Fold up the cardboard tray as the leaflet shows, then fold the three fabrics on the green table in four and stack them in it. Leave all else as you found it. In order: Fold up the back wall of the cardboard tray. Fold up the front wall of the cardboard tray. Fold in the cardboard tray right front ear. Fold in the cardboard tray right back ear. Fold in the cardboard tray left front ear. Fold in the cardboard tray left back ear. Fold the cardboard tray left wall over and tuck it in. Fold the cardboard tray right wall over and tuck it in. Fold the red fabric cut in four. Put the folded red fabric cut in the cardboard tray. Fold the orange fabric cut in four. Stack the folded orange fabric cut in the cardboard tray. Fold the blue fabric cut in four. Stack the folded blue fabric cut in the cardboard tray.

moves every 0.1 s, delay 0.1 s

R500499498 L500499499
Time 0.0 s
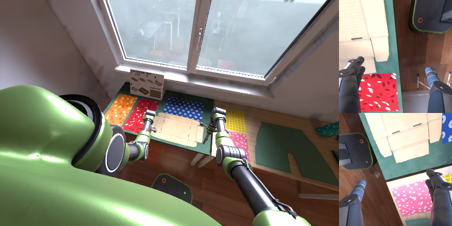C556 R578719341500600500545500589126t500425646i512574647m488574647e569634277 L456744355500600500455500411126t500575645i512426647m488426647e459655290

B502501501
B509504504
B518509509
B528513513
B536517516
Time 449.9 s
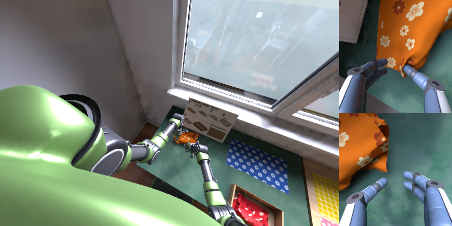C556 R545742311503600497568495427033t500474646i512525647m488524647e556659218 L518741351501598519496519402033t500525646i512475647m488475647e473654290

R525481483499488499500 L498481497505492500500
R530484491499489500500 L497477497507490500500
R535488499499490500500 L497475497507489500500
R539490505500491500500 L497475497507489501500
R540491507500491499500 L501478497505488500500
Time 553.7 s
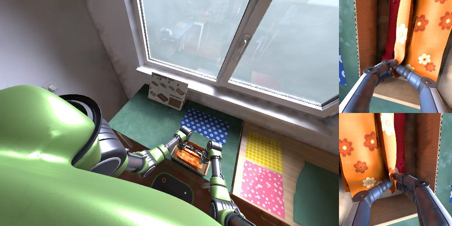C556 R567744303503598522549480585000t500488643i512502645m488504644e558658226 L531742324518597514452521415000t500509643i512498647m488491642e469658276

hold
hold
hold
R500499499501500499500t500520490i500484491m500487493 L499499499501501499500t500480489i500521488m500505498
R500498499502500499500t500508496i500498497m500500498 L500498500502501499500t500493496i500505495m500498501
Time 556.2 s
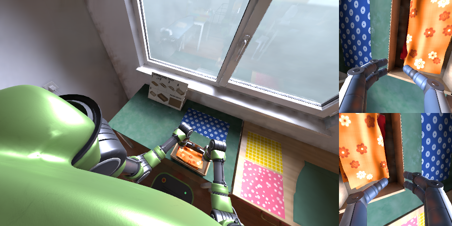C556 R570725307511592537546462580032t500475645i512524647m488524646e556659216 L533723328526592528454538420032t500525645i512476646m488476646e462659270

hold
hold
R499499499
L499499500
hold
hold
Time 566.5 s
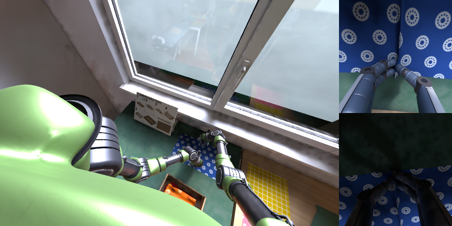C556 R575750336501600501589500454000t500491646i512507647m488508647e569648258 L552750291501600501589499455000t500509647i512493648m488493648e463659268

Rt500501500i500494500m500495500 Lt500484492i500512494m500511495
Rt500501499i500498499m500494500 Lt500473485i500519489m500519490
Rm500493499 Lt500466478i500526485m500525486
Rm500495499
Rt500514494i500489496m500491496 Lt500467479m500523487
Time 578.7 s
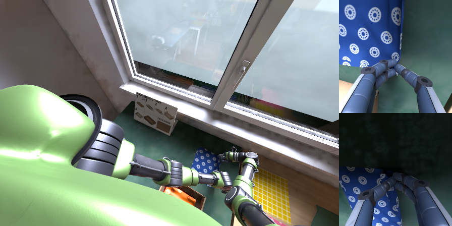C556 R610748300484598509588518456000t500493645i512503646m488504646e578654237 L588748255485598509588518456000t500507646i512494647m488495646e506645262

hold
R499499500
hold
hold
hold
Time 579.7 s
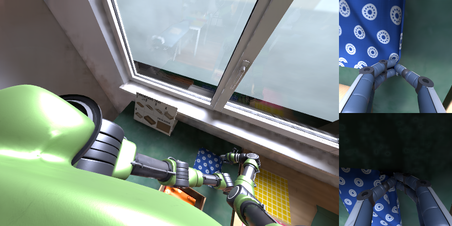C556 R613748299487599508589515456010t500487644i512513646m488514646e579653237 L590749254487599508588515455010t500513644i512487646m488486646e510643262

R508499495498497496500t500474501m500524500 L508499495498503495500t500526501m500475500
R509500494498497496500t500487500i500513500 L509499494498503496500t500513500i500486500m500489500
R510499494498497496500m500504500 L510499494498503497500t500505500m500496500
R510499493 L511498494498503497500t500501500i500499500
R510496494499497497500 L511496494498504497500
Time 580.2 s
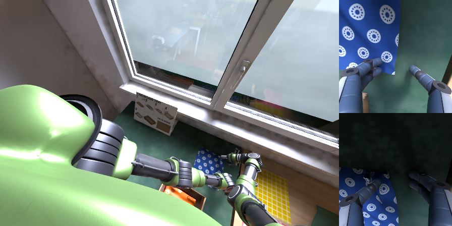C556 R617748297492600505591509460059t500462645i512537647m488538647e580653237 L594748251492600505586509450059t500538646i512463647m488463647e514639262

R509489494499495497500 L508490495498505497500
R506482496499492496500 L504484497498507498500
R501482496500488497500 L492482504499512498500
R496486497501484497500 L481485512501516498500
R495491497501481497500 L472489517502520499500
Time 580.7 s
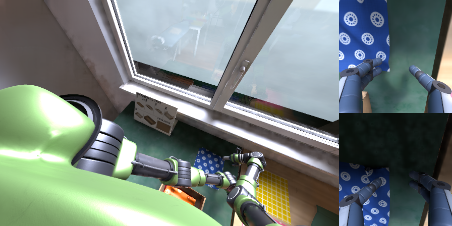C556 R620743295496600504597505475059t500462646i512537647m488537647e578654236 L594743252497600505578506437059t500538646i512463647m488463647e507644263

R494493497502480497500 L470491519502521499500
R495494496502480497500 L470492519502521499500
R495494496502479498500 L470492518502521499500
R495494496502479498500 L470493519502521500500
R494494496502479498500 L470493519502521500500
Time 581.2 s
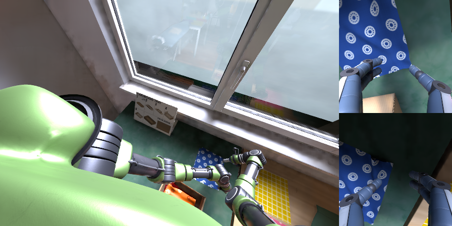C556 R618741294498600506600501501059t500462646i512537647m488537647e577654236 L583740260500600508558507419059t500538646i512463647m488463647e492652267

R491496494502480497500 L471496523502520500500
R489498492502480497500 L472498526502520499500
R487500490502480497500 L472500529502520499500
R487501489502479497500 L472501529502521500500
R486501489502479497500 L472501529502521500500
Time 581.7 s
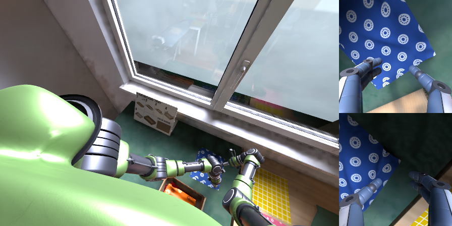C556 R615740290500600510595497531059t500462646i512537647m488537647e573656233 L572739271504599510531508405059t500538646i512463647m488463647e482655269

R486501489502479497500 L473501529502521500500
R486501490502480497500 L473500529502521500500
R486501489502480498500 L473501529502520500500
R485501488502480498500 L480501527502520499500
R484501487502479497500 L488502523502520499500
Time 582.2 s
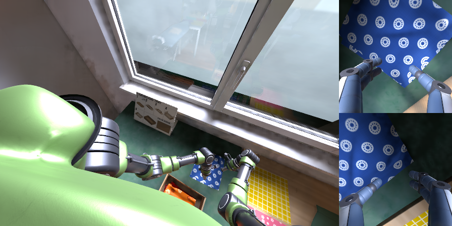C556 R609741286500599513582492557059t500462646i512537647m488537647e568657229 L561740283508599511502511401059t500538646i512463647m488463647e477657271

R483501486502479497500 L495502521502521499500
R483501486502479497500 L497503520503521500500
R482501486502480497500 L497503520503521500500
R482501486502480497500 L498503520502520500500
R482501486502480497500 L498502520502520500500
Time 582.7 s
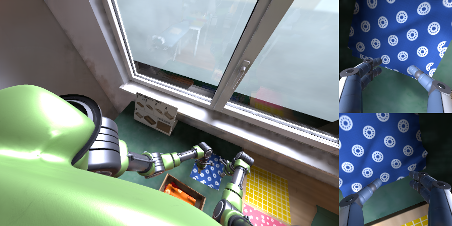C556 R602742280500599516561487579059t500462646i512537647m488537647e560659221 L560741292513599511472514405059t500538646i512463647m488463647e481655274

R483501487502480498500 L497502519502519500500
R488500490501486498500 L498501513502514499500
R493500494
hold
hold
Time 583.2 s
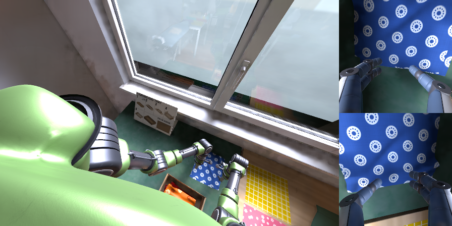C556 R598742277500598518545484588059t500462646i512537647m488537647e556659217 L560742297515598510455516412059t500538646i512463647m488463647e484655276

hold
R505506497497502501500 L506507501497502503500
R511512496493504502500 L512513502494504505500
R511517496491504503500 L513517503493504506500
R507517499492503504500 L507516502493503505500
R502514499494501503500 L502513501494501504500
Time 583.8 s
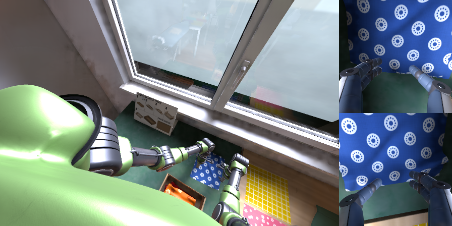C556 R601747276497599510548493587059t500462646i512537647m488537647e561658223 L563747297510599503451507413059t500538646i512463647m488463647e496649282

R500509499495500502500 L499510500495500503500
R498507499497500501500 L498507499
R498505500 L498505499
L497504499
hold
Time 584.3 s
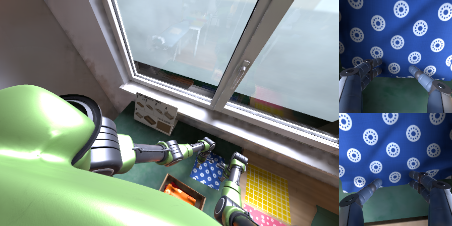C556 R602750276495600505549498587058t500462645i512537647m488538647e565658227 L564750298507600498451502413058t500537645i512463647m488462647e503645286

Lm500501500
Rm500499500
Lm500502500
L498504499
Lt500501501
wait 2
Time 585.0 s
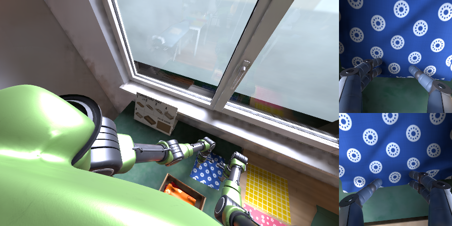C556 R602750276495600505549498587058t500462645i512537647m488537647e565658227 L564750298507600498451501413058t500538645i512463647m488462646e504644286

Rt500505501i500495500m500495500 Lt500495500i500505500m500505500
Rt500505500
Ri500495499 Li500505500
Rt500505500i500494499m500495500 Lt500495500i500505500m500505500
Rt500505500i500495500m500495500 Li500505499
Ri500495500 Lt500500501i500505499m500505500
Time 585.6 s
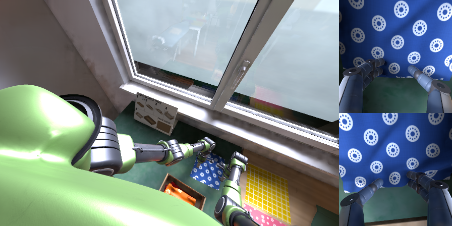C556 R602750276495600505549499587049t500466645i512530646m488533646e565658227 L564750298507600498451501413050t500535645i512470647m488466646e504644286

Rt500505500i500495500m500495500 Lt500501500i500505500
Ri500495500m500495500 Li500504500m500504500
Rt500504500i500495500 Li500504500m500504500
Rt500504500i500495500m500495500 Li500505500m500504500
Rt500504500i500495500m500495500
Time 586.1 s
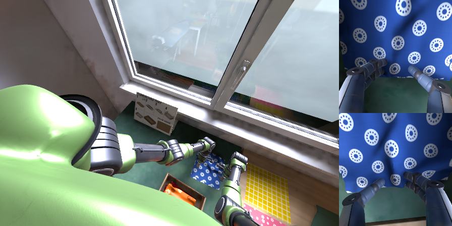C556 R601750276495600505549498587040t500469645i512524647m488528646e565658227 L564750298507600498451502413047t500536645i512476646m488469646e504644286

Ri500495500 Li500504500m500504500
Rt500504500i500495500m500495500 Li500504500
Ri500495500 Li500504501m500504501
Rt500504500i500495500m500496500 Li500504501m500499501
Rt500499500i500495500m500496500 Li500505500
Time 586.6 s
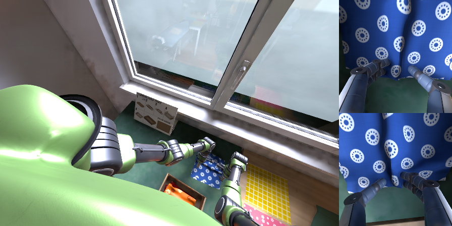C556 R601750276495600505549498587031t500472645i512517647m488523646e565658227 L564750298507600498451502413043t500536645i512481647m488472646e504644286

Rt500498501i500495500m500496501 Li500506499
Ri500495500m500496501 Li500507499
Ri500495500m500496501
Ri500495500m500495500 Li500505500
R499504498500500500500i500494500m500495500 Li500505500
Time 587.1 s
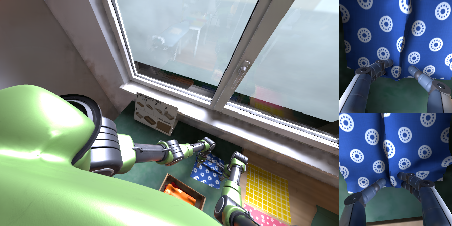C556 R602750276495600505549498587027t500471645i512511647m488518647e565658227 L564750298507600498451502413040t500536645i512488647m488471646e504644286

Ri500494500m500495500 Li500505500
Ri500494499m500495500 Li500506500
Ri500494499m500495500 Li500506500
Ri500494499m500495500 Li500507499
Ri500495500m500496500 Lt500494499i500506497m500504499
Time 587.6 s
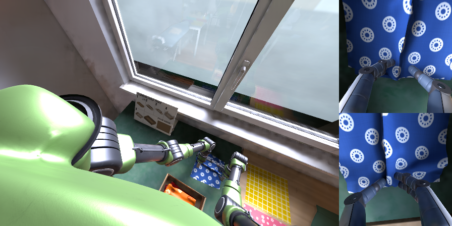C556 R602750276495600504549499587020t500471645i512504647m488511646e565658227 L564750298507600498451502413038t500537645i512492648m488472646e504644286

Rm500496500 Lt500481496i500514493m500514497
Rm500496500 Lt500470491i500520488m500522493
Rm500496500 Lt500470490i500520489m500522493
Rm500496500 Lt500479492i500517492m500518494
Rm500496500 Lt500483493i500516493m500511497
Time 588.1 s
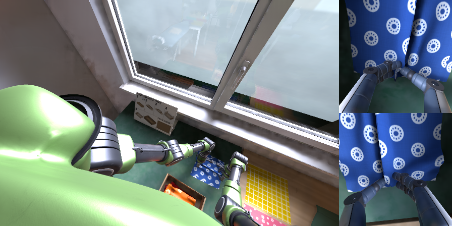C556 R601750276495600504549499587017t500470645i512501647m488507646e565658227 L563750297507600498451502413000t500517640i512504641m488494640e504644286

Rm500496500 Lt500483493i500517493
Rm500495500 Lt500481492m500507498
Lt500480492m500507498
Rt500506498i500494497m500496498 Li500516491
Rt500519495i500486493m500489494 Lt500479491m500507497
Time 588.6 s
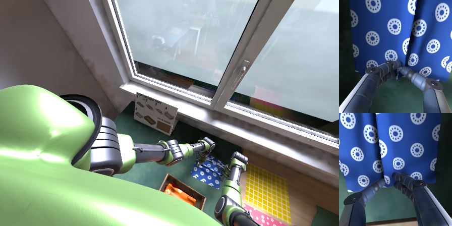C556 R601750276495600504549499587013t500471645i512500647m488502646e565658227 L564750298507600498451502413000t500517642i512505643m488497641e504644286

Rt500529489i500478487m500482489 Lm500508497
Rt500528488i500478486m500482489
Rt500524489i500480488m500485492 Lt500479490
Ri500481488m500486492
Lm500508496
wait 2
R499497499502500499500 L498498500502500499500
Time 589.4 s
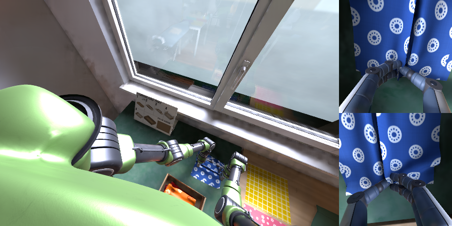C556 R601750276495600505549498587000t500480642i512497644m488495642e565658227 L564750297507600498451502413000t500517642i512505643m488497641e504644286

R499491499504500498500 L498492499504500498500
R499484499507500496500 L498485499507500496500
R499477499509500495500 L498478500509500495500t500479490
R499472500511500494500 L498473500511500494500t500479490
R499472501511500493500i500482489 L498471500512500493500
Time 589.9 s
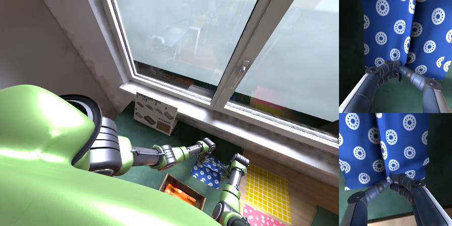C556 R601744276500599514549488586000t500481642i512496644m488495642e558659219 L563744298512599507452512413000t500515642i512504644m488499641e492651279

R500479501508500495500 L498479500
R500489500505500497500 Lm500507497
hold
hold
hold
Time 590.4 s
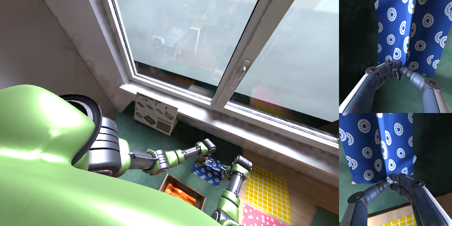C556 R602738277504598522548479585000t500481642i512496644m488495642e555659215 L564739298516598514452521415000t500515642i512504644m488499641e486654276

hold
L498499499
R499498499 L498497499501500499500
R499490500504500498500 L499490500504500498500
R499480500507500496500 L499481500508500496500
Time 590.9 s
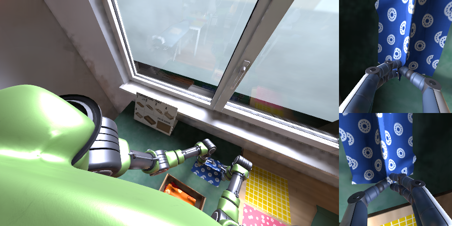C556 R602738277505597523548478585000t500481642i512496644m488495642e554659214 L563738298517597516452522415000t500515642i512504644m488499641e485654276

R499473500510500494500 L498474500511500494500
R498470500511500493500 L497470500512500493500i500518489
R496472502511500494500 L496471502511500494500
R495473505510500495500 L495473505509500495500
R494474507509499495500 L494474508508500496500
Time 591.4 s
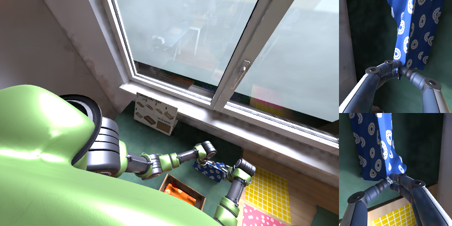C556 R601726278512592537546462580000t500481642i512496644m488495642e548658206 L563726300525592530455538419000t500515642i512504644m488499641e476657272

R493475509508499495500 L493476509507500496500
R489480511 L489480512506500497500
R485485514504500498500 L484486514505500497500
R481490516503500499500 L480490517
R479492518 L479492518502500499500
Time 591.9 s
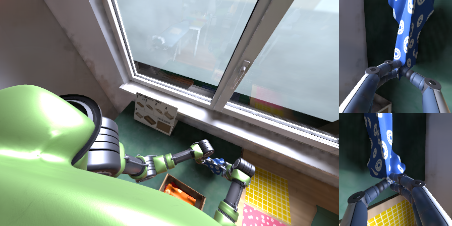C556 R597718283516588544543454577000t500481642i512496644m488495642e546657202 L558719305529588537457547423000t500515642i512504644m488499641e468658270

R479493518502500499500 L479492518502500499500
R479493519502500499500 L479493519
R476495521 L475495521
R472497524 L472497524
R469499526 L469499526501500500500
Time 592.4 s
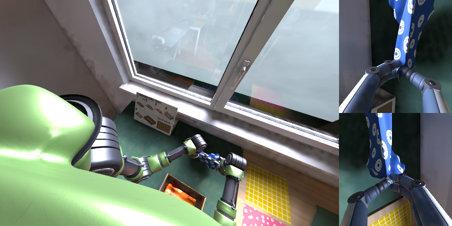C556 R587716292518587545543451576000t500481642i512496644m488495642e549658202 L549716314530587538457548424000t500515642i512504644m488499641e462659268

R470499525 L470500525
R478499518 L478500517
hold
L496499502
R499500499
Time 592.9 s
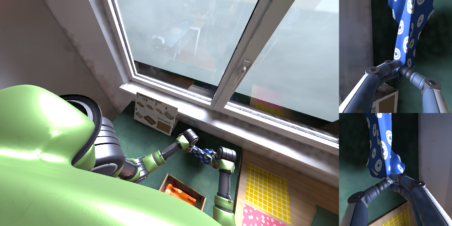C556 R580716299518587546543451576000t500481642i512496644m488495642e553658204 L542716320530587539457549424000t500515642i512504644m488499641e459659266

hold
hold
B499500500
B492500500
B479500500
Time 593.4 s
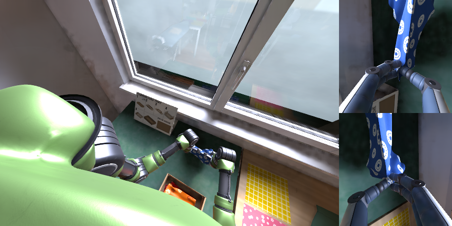C556 R579716298517587545543452576000t500481642i512496644m488495642e552658203 L541716320530587539457548424000t500515642i512504644m488499641e458659266

B464500500
B452499500
B443499500
B438499500
B439499499
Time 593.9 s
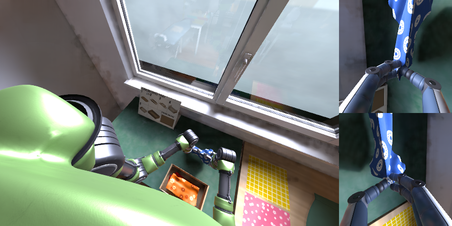C556 R579716299518587546543451576000t500481642i512496644m488495642e554658207 L541716320530587539457549424000t500515642i512504644m488499641e460659270

B444499499
B453500500
B465500500
B480500500
hold
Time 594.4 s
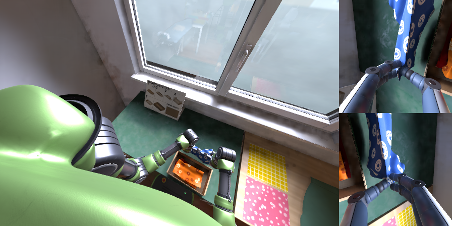C556 R580716300518587546543451576000t500481642i512496644m488495642e554658207 L542716322530587539457549424000t500515642i512504644m488499641e460659269

hold
hold
hold
hold
hold
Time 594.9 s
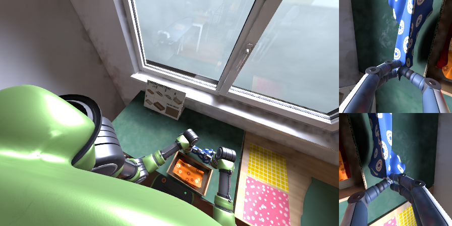C556 R579716298517587546543452576000t500481642i512496644m488495642e552658204 L541716320530587539457549424000t500515642i512504644m488499641e459659266

hold
hold
hold
R500500500 L500500500
hold
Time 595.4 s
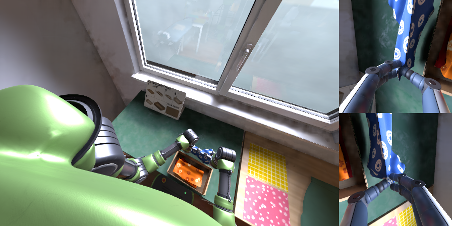C556 R579716299517587546543452576000t500481642i512496644m488495642e553658204 L541716320530587539457549424000t500515642i512504644m488499641e459659266

hold
hold
hold
hold
hold
